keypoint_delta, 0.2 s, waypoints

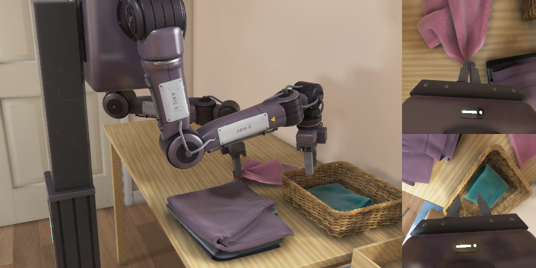R 309 461 1070, 16 98 7, 40 -13 91, 39. L 126 569 1277, 17 98 8, 21 4 -98, 5. Base. Camera 623, 0 33 95, 100 -1 0

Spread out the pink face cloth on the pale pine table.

R500500500 L478498503501499506505499497 B500500500
